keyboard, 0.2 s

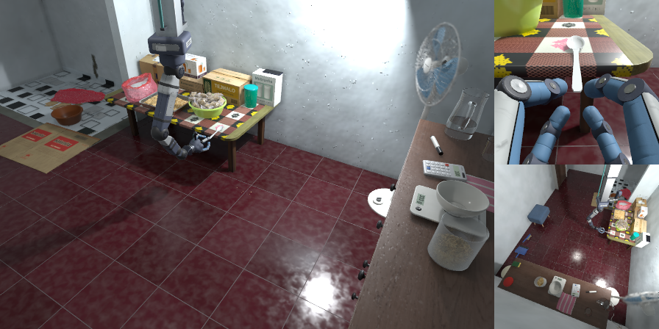R -256 1174 1891, 51 12 85, 56 70 -44, 30, tips 0 -24 146, 22 0 146, 0 22 146, -22 0 146. Base. Camera 1172, 1 59 81, 100 -2 0

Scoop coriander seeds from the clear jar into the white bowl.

> d1 w2 x4 thumb 0 -1 2 index 4 0 4 middle 0 4 3 ring -4 0 3
